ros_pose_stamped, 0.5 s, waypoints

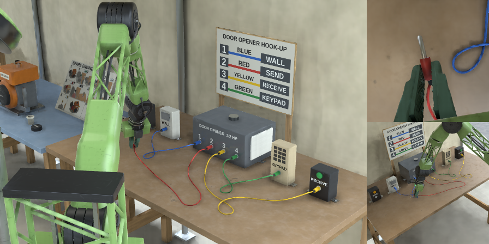R 871 61 854, 31 21 -93, 54 -84 -1, 12. Base. Camera -1322 -487 1880, 92 14 -38, 14 -99 -2
pose: {position: {x: 0.8713, y: 0.0611, z: 0.8540}, orientation: {x: -0.942, y: -0.277, z: -0.179, w: 0.058}}
gripper: {position: 0.0123}
base: {forward: 0.0000, left: 0.0000, turn_left: 0.000}

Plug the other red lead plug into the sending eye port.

pose: {position: {x: 0.9988, y: 0.1035, z: 0.8489}, orientation: {x: -0.982, y: 0.015, z: -0.189, w: -0.004}}
gripper: {position: 0.0001}
base: {forward: 0.0000, left: 0.0001, turn_left: 0.000}
